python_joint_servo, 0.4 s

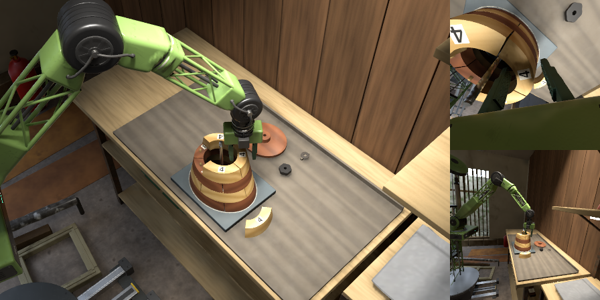R joints 8 42 95 0 42 -75, 896 -124 176, 0 0 -100, 91 -40 0, 58. Torso joints 706. Base. Camera 430 -975 1372, 28 58 -77, 89 -45 -2
arm.servo_j([0.147, 0.738, 1.661, -0.001, 0.739, -1.301])
arm.gripper.move(0.058)
torso.move(0.706)
base.move(0.000, 0.000, 0.000)

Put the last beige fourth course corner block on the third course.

arm.servo_j([0.209, 0.704, 1.633, 0.009, 0.799, -1.101])
